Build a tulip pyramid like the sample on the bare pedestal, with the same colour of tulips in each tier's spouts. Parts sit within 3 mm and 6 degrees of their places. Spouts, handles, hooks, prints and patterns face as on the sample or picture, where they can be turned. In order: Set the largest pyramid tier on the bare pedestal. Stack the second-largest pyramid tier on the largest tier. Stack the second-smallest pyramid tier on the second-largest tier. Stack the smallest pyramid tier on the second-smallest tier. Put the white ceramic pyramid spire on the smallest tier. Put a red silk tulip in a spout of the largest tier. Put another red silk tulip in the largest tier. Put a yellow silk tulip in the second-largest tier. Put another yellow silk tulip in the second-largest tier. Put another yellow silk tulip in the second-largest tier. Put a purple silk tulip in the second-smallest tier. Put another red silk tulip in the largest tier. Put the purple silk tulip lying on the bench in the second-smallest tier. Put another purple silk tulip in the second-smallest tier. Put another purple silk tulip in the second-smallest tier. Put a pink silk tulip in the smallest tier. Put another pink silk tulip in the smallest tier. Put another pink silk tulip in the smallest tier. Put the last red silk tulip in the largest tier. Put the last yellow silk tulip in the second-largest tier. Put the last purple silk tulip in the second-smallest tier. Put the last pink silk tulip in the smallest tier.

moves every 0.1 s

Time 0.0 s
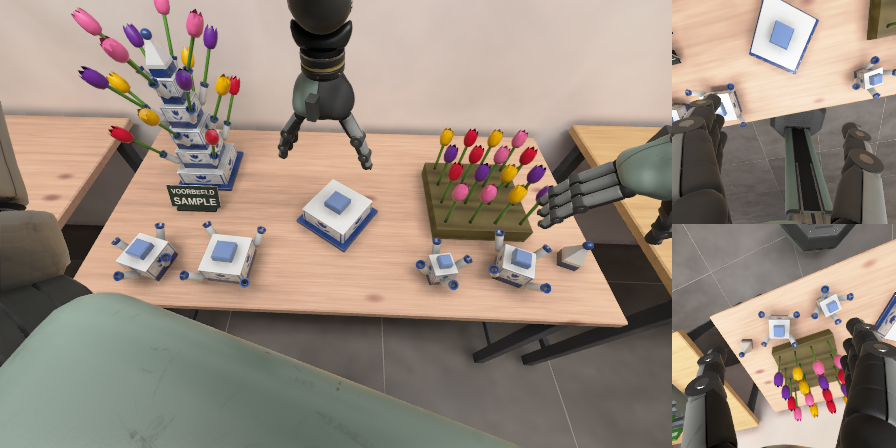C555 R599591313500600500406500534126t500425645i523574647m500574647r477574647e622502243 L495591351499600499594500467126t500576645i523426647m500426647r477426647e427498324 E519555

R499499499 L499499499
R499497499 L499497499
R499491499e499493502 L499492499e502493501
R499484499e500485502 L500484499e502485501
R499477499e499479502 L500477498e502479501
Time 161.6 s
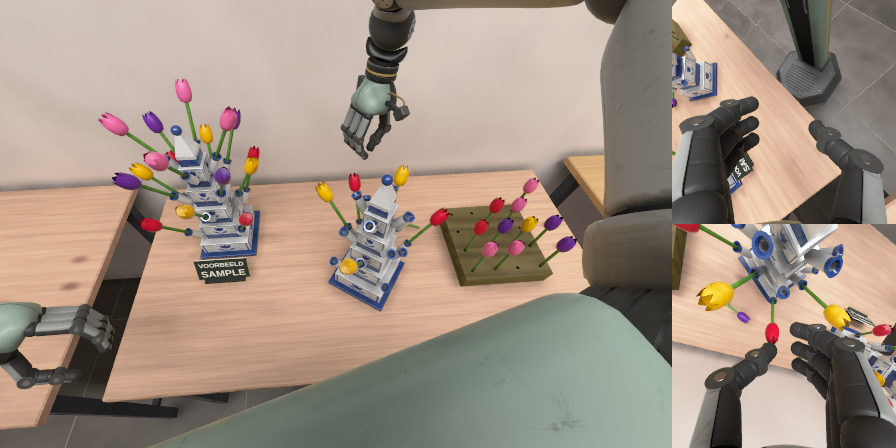C555 R516610381488598484416482449015t500483645i523516647m500516647r477515647e571520334 L397631275562577485439535429055t500537645i523465647m500464647r477465647e354549214 E481555

R518488506503505500500t500491500i500509500m500509500r500509500 L526512509509505501500t500491500i500509500m500509500r500509500
R535495503505508499500t500489500i500511500m500511500r500511500 L533515513512507502500t500489500i500511500m500511500r500511500
R548502500507510499500t500490500i500510500m500510500r500510500 L540516515515508503500t500488500i500512500m500512500r500511500
R553507497507512498500 L544517516516508503500t500488500i500512500m500512500r500512500
R553510495507512498500i500503500e545507482 L545519517517508502500t500499500i500502500m500501500r500501500
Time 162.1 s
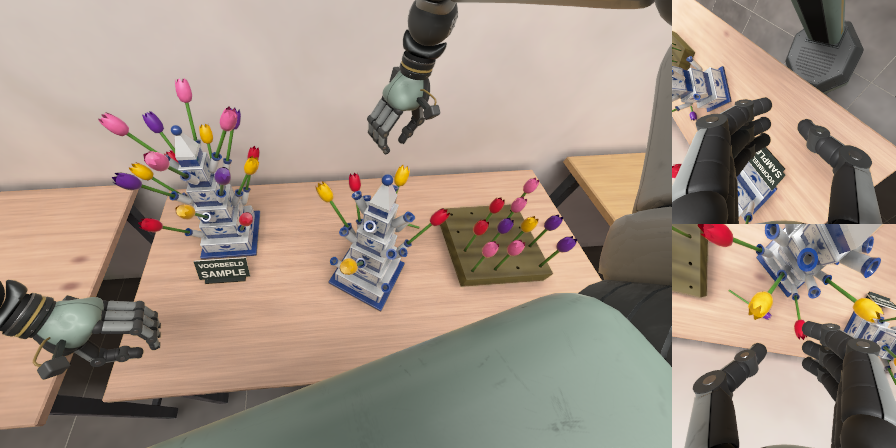C555 R535609383488599495409488461041t500470645i523529647m500529647r477529647e588520328 L415640282558582495429547447026t500523645i523480647m500480647r477480647e354552218 E481555

R551512495507512498500e542508480 L543520517517508502500t500495499i500503499m500503499r500503499
R550513495508512498500e541512478 L542521517517508503500t500498500i500503500m500503500r500503500
R548514495508511498500e540520478 L541520517517508503500t500496500i500504500m500505500r500505500e503511527
R548515495507511498500e538526477 L542520517517509502500t500499500i500501500m500501500r500501500e505512530
R549516495507512499500e534525476 L542520517517509502500t500497499i500502499m500501499r500501499
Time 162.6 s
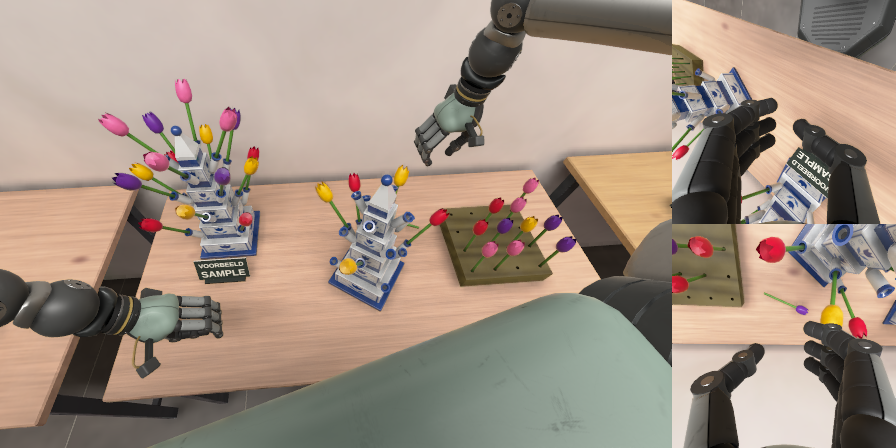C555 R559616381492599510402494479044t500469645i523530647m500530647r477530647e612529316 L436650291555583510422556472018t500519645i523484647m500484647r477484647e356558231 E481555

R549518495507512498500e531523474 L542521516517508503500t500499500i500501500m500501500r500501500
R547519495508512498500e528528474 L542521516517508503500m500501500r500501500
R546521494508512498500e526530472 L542522516517509503500t500497500i500502500m500501500r500502500
R546523495507512498500e523527472 L541521517516509502500t500494498i500504499m500503499r500504499
R543525495507511498500e519524474 L541521516516508502500t500492498i500504499m500504499r500504499
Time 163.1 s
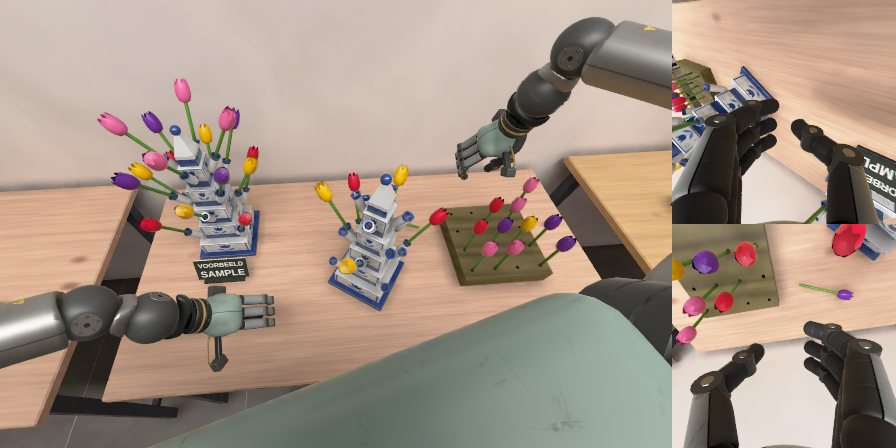C555 R588628379499597526400498503044t500469645i523530647m500530647r477530647e627544300 L461662301555579527417556506013t500516644i523486646m500485646r477486646e362571249 E481555

R543527495507512498500e516520474 L541521517517508503500t500501500i500499500m500499500r500499500
R541528495508511498500 L541522516517509503500t500503502m500499501r500498501
R539530495507511498500 L541522516517509503500t500504502
R535534496506510498500 L541522517517509503500
R528536497506508499500 L541522518516508502500e534532521
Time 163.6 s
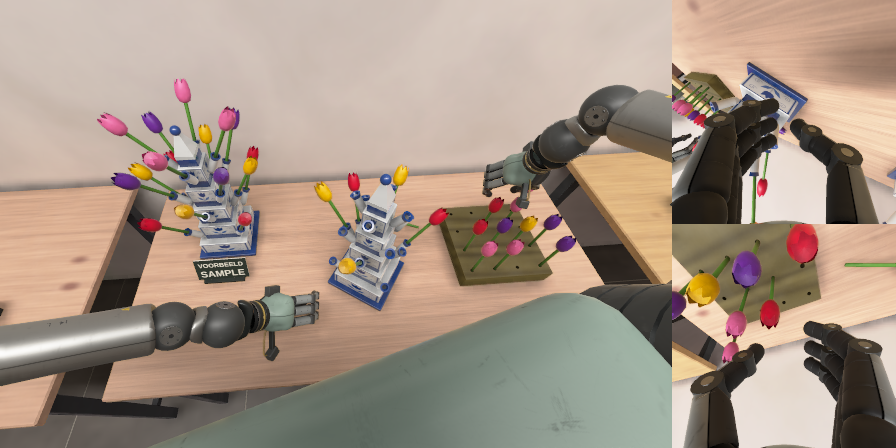C555 R610645377509593536403500524044t500469645i523530647m500530647r477530647e633553287 L485674311558570542418546535013t500516645i523486646m500485647r477485647e376589262 E481555

R515535498 L541522520515508502500e537529521
R505533498 L541522522514507502500e540527520
R499526499 L535519523511505502500e538522518
R499520498 L529516522508504501500e534517515
R499510498e497503506 L520511518e525510512
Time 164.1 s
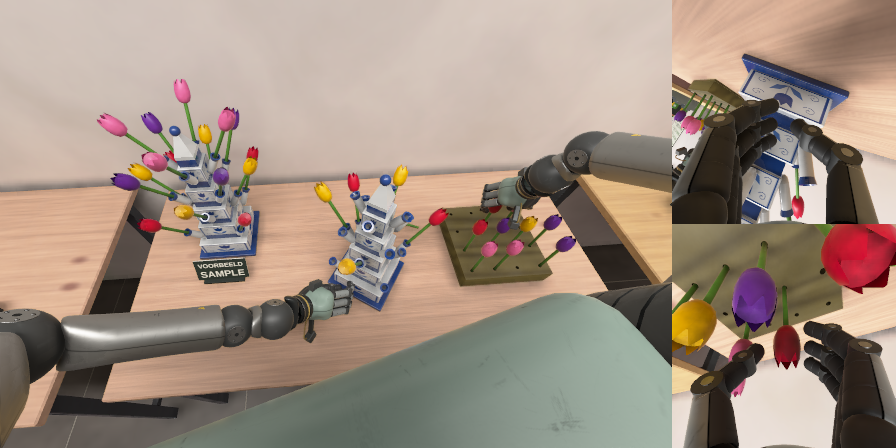C555 R614661377511591539404500527044t500469645i523530647m500530647r477530647e631553290 L504684322561562549422534552014t500516645i523485646m500485647r477485647e396602271 E481555

L512507513
L505502507
L501500501
hold
hold
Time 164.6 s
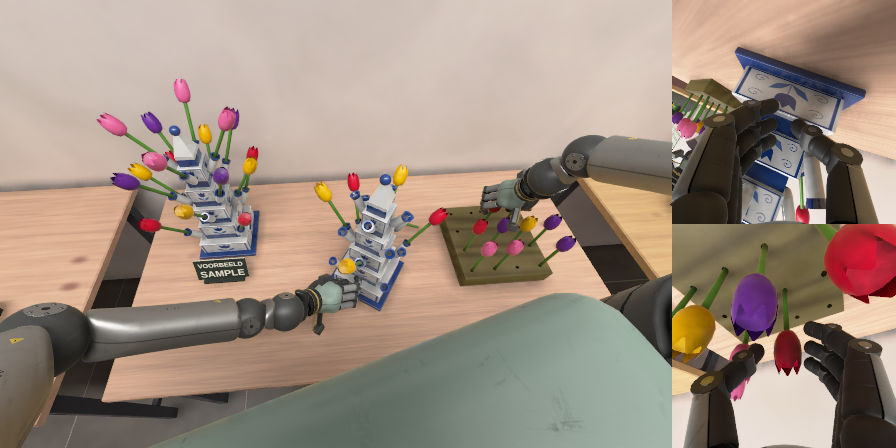C555 R614663376511591539404500527044t500469645i523530647m500530647r477530647e632554291 L509687327561562550423534554014t500516645i523485646m500485647r477485647e400603273 E481555

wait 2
R498498499
hold
R498498499
hold
R499498499
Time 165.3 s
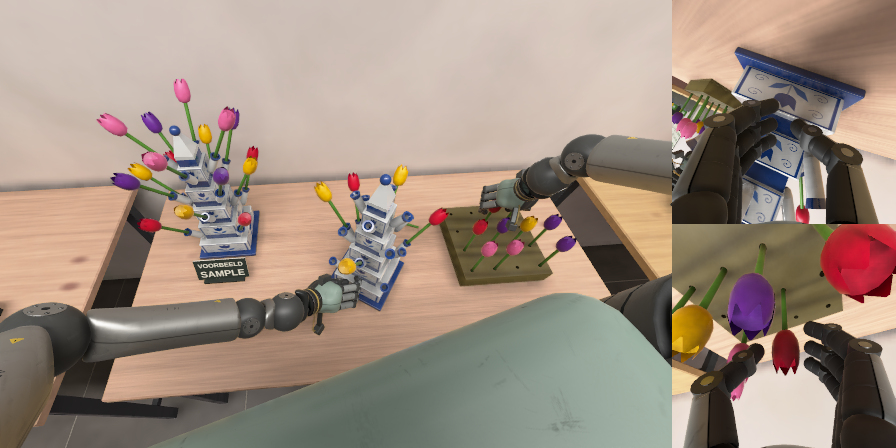C555 R614663377511591539404500527044t500469645i523530647m500530647r477530647e631554291 L509687327561562550423533554014t500516645i523485646m500485647r477485647e400603273 E481555

hold
L500498500
L502495502
L503494504
L502495504
L501498503
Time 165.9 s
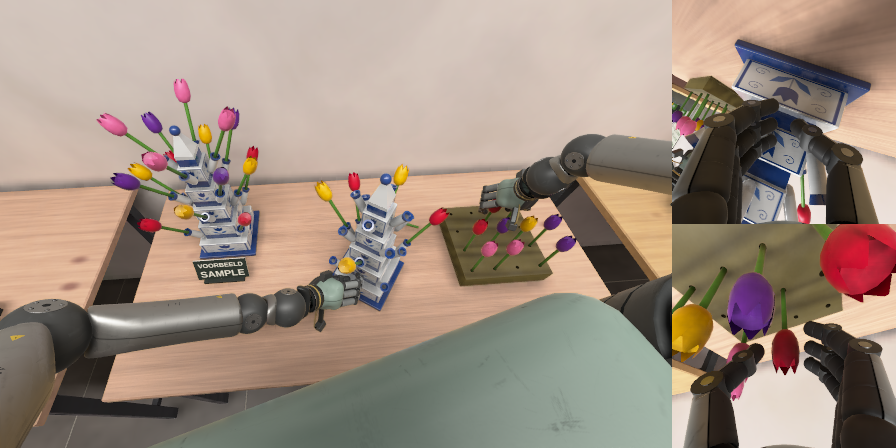C555 R614663377511591539404500527044t500469645i523530647m500530647r477530647e631554291 L510685329561562549423533554014t500516645i523485646m500485647r477486646e401602274 E481555

L501498503r500499500
L501498504
L502498505
L501498506
Lr500498502
hold
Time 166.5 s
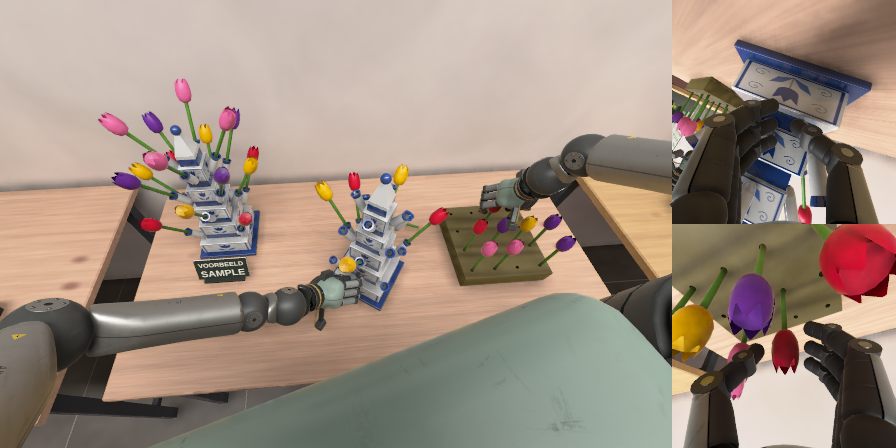C555 R614663377511591539404500527044t500469645i523530647m500530647r477530647e632554291 L510685330562562549423533555014t500516645i523485646m500485647r477486646e401602275 E481555

Lr500498502
Lr500498502
R500500500t500504500i500496500m500496500r500496500 L500497502
R499501500t500508500i500493500m500493500r500493500 L496496495
R499500500t500510500i500490500m500490500r500490500 L495496492r500498502
R499499499t500512500i500489500m500489500r500489500 Lr500499500
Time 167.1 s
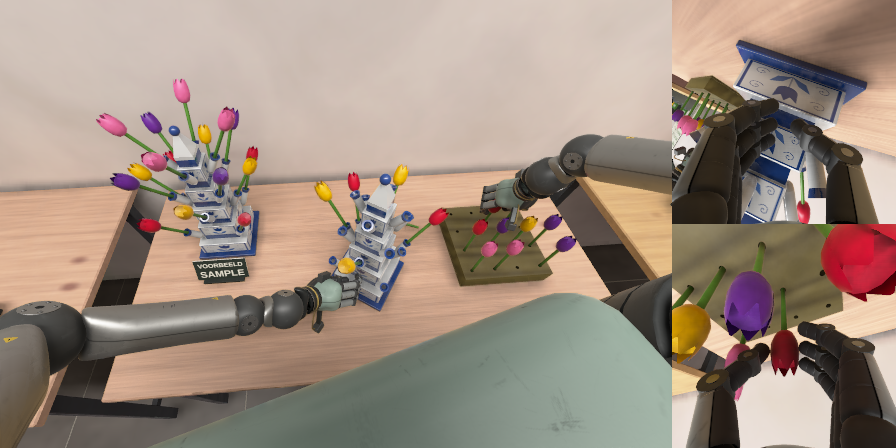C555 R614663377511591539404500527032t500475645i523524647m500524647r477524647e631554291 L509684328561562550423533554014t500516645i523485646m500485647r477484648e399602273 E481555

Rt500502500i500499500m500499500r500499500 Lr500501499
R499498498t500504498i500501499m500498498r500501499
Rm500497498r500502499
Rt500507498i500497499m500493498r500497499
R499497499 L497499497
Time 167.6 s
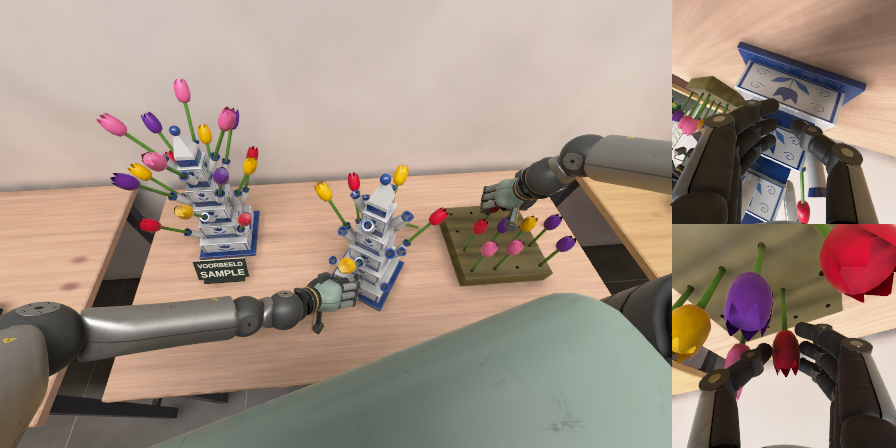C555 R613663377511591539404500527028t500478645i523520646m500524647r477520646e631554291 L508684327561562550423533554014t500516645i523485646m500485647r477485647e399602273 E481555

R499490499t500505499m500492499 L488496485500501501500
R499480498 L477493473499501502500
R499470498 L466488469498501503500e468483486
R498462498500500499500 L459484471497500504500e465476486
R491456499500497498500 L456482476496500505500e465472485
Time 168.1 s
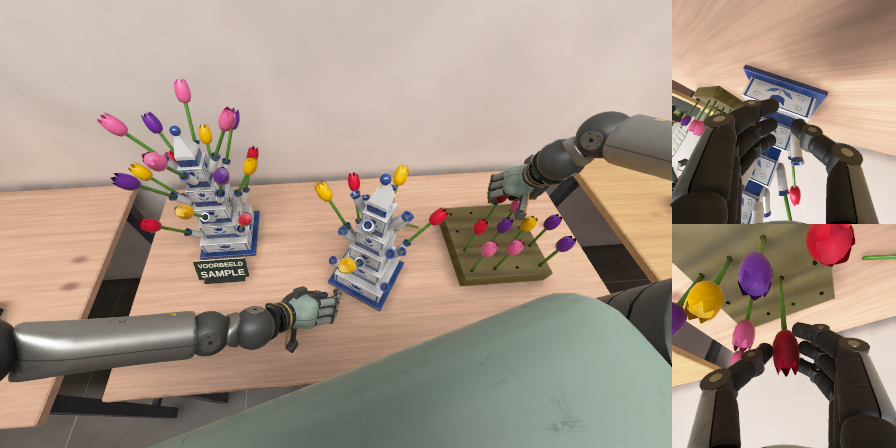C555 R613649377511591539404500526027t500479645i523518646m500523647r477518646e633553286 L492679314558567547421531553014t500516645i523485646m500485647r477485647e385596267 E481555

R482454499499494497500 L455482478495500505500e465470482
R471458499498490495500 L455482480495500505500e467468481
R461462499497487493500 L453481481495501506500e469466479
R456469498496485492500 L454481481495501506500e472467476
R453474498496484492500 L453481481496500506500e474467473
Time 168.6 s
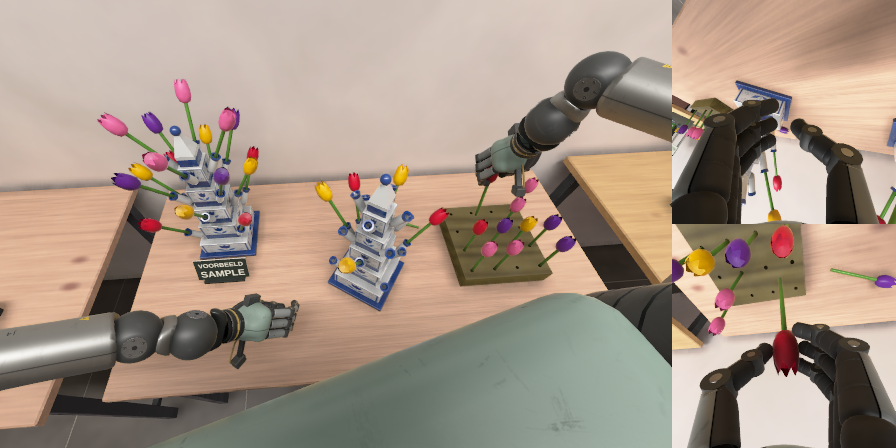C555 R594629377512592538401512504027t500479645i523518646m500523647r477518646e631550292 L467669304550576540418527551014t500516645i523485646m500485647r477485647e367578255 E481555

R451476498497484493500 L454481480496500505500e477467470
R452476496497484493500 L454481480495500505500
R452473495497485494500 L454481480495500506500
R453472494496486495500e475479531 L454482481495500506500
R454469494496487496500e471468529 L453481481495500506500
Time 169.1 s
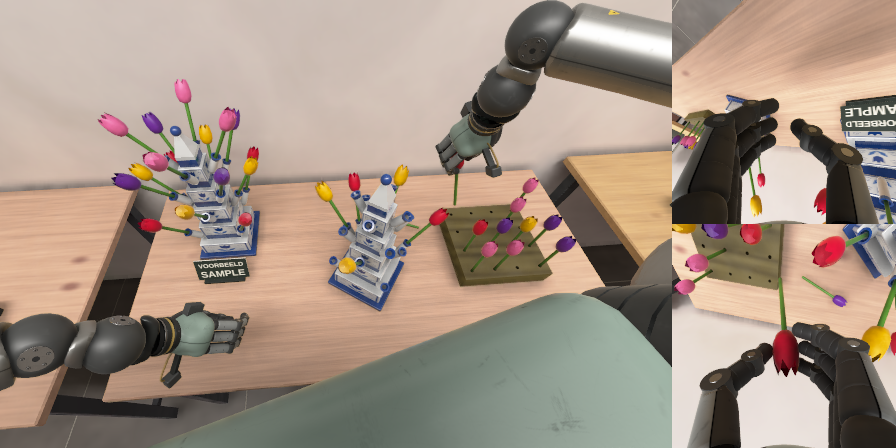C555 R568615375512593536406522474027t500479645i523518646m500523647r477518646e621541309 L442659294542584534416523549014t500516645i523485646m500485647r477485647e356562235 E481555

R457468494497488496500e470460524 L454482481495500506500e491483457
R458465493497489497500e468457519 L453482480495500506500
R458464491497490497500e467457515 L452481480495500506500
R460464491497491498500e466456509 L454481481495500506500
R461464492497491498500e465452503 L454482481495500507500
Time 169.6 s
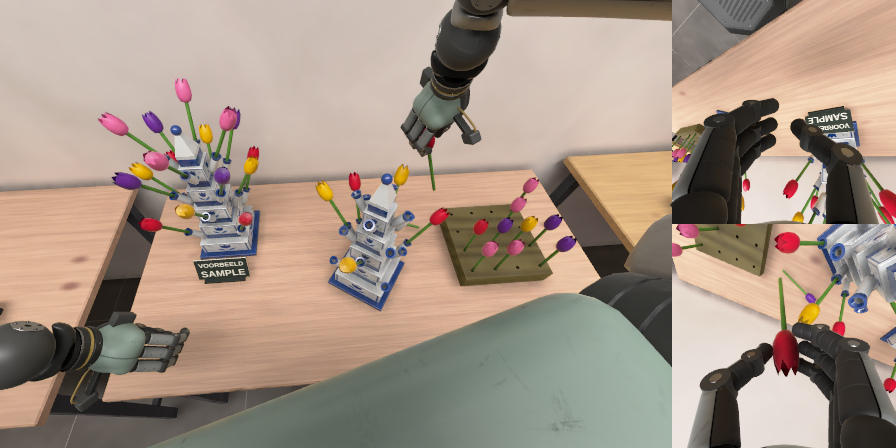C555 R548598372511594533413525457027t500479645i523518646m500523647r477518646e604518318 L419650285534590527414518547014t500516645i523485646m500485647r477485647e355554210 E481555

R462462492497492499500e464450497 L454481481495500507500
R463462491498493499500e464452492 L455481481494500506500
R463462490498492499500e465461492 L456482482495500506500
R462463489497492499500e466467491 L460484484496500505500
R460466488497491499500e464470490 L470487487496500504500
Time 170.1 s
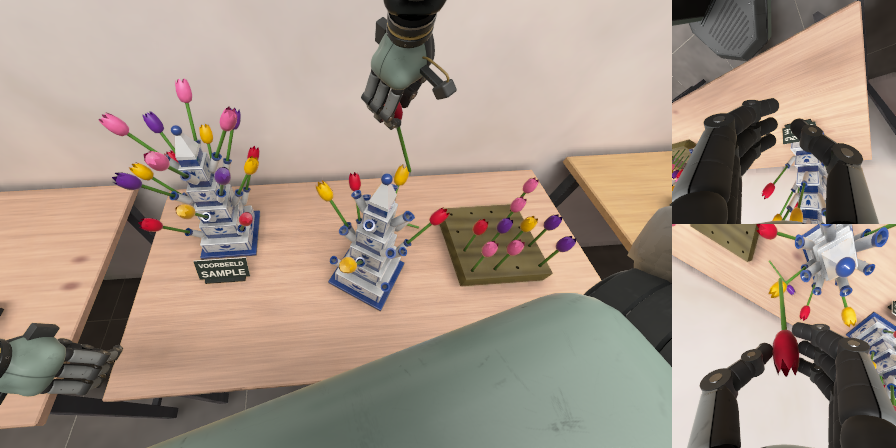C555 R527578368509595530421525444027t500479645i523518646m500523647r477518646e585495314 L395641275524595519412513546014t500516645i523485646m500485647r477485647e358553193 E481555

R459470486497491499500e464475492 L480491492497500503500
R456476484497489499500e463482496 L490495496
R454484481496487498500e462487498
R455496478496487497500
R456506476497486497500
